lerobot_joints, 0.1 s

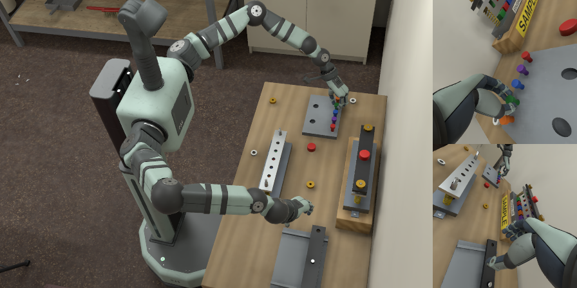R joints 127 46 39 87 26 -35 -93, 557 -244 156, -1 0 -100, 50 87 0, 58, tips 13 4 105, 17 74 105, 3 75 106, -10 75 102. L joints 111 46 34 74 13 -19 -75, 611 331 49, 0 0 -100, -87 50 0, 14, tips 13 -26 104, 20 -52 105, 5 -52 105, -8 -34 54. Torso joints 747. Base. Camera 685 -955 1461, -27 56 -78, 95 28 -13
{"right_j1.pos": 126.9, "right_j2.pos": 45.6, "right_j3.pos": 39.0, "right_j4.pos": 87.0, "right_j5.pos": 26.5, "right_j6.pos": -35.5, "right_j7.pos": -92.7, "right_grip.pos": 72, "right_thumb_x.pos": 12.7, "right_thumb_y.pos": 3.7, "right_thumb_z.pos": 104.6, "right_index_x.pos": 17.2, "right_index_y.pos": 74.4, "right_index_z.pos": 105.4, "right_middle_x.pos": 3.0, "right_middle_y.pos": 74.9, "right_middle_z.pos": 105.7, "right_ring_x.pos": -10.4, "right_ring_y.pos": 75.0, "right_ring_z.pos": 102.3, "left_j1.pos": 111.1, "left_j2.pos": 45.5, "left_j3.pos": 33.8, "left_j4.pos": 74.5, "left_j5.pos": 13.4, "left_j6.pos": -19.3, "left_j7.pos": -74.9, "left_grip.pos": 17, "left_thumb_x.pos": 12.9, "left_thumb_y.pos": -25.9, "left_thumb_z.pos": 104.3, "left_index_x.pos": 19.9, "left_index_y.pos": -52.0, "left_index_z.pos": 105.0, "left_middle_x.pos": 4.9, "left_middle_y.pos": -52.2, "left_middle_z.pos": 104.7, "left_ring_x.pos": -8.2, "left_ring_y.pos": -33.9, "left_ring_z.pos": 54.4, "t1.pos": 746.7, "forward.pos": 0.0, "left.pos": 0.0, "turn_left.pos": 0.0}

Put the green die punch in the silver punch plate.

{"right_j1.pos": 126.9, "right_j2.pos": 45.6, "right_j3.pos": 38.9, "right_j4.pos": 87.0, "right_j5.pos": 26.5, "right_j6.pos": -35.5, "right_j7.pos": -92.7, "right_grip.pos": 73, "right_thumb_x.pos": 12.8, "right_thumb_y.pos": 3.8, "right_thumb_z.pos": 104.6, "right_index_x.pos": 17.1, "right_index_y.pos": 74.6, "right_index_z.pos": 105.4, "right_middle_x.pos": 3.0, "right_middle_y.pos": 75.1, "right_middle_z.pos": 105.7, "right_ring_x.pos": -10.3, "right_ring_y.pos": 75.2, "right_ring_z.pos": 102.3, "left_j1.pos": 112.3, "left_j2.pos": 45.7, "left_j3.pos": 33.6, "left_j4.pos": 75.0, "left_j5.pos": 14.0, "left_j6.pos": -19.6, "left_j7.pos": -74.8, "left_grip.pos": 0, "left_thumb_x.pos": 13.7, "left_thumb_y.pos": -35.7, "left_thumb_z.pos": 101.1, "left_index_x.pos": 19.2, "left_index_y.pos": -47.4, "left_index_z.pos": 103.2, "left_middle_x.pos": 4.9, "left_middle_y.pos": -47.6, "left_middle_z.pos": 102.8, "left_ring_x.pos": -8.2, "left_ring_y.pos": -33.4, "left_ring_z.pos": 51.9, "t1.pos": 746.7, "forward.pos": 0.0, "left.pos": 0.0, "turn_left.pos": 0.0}
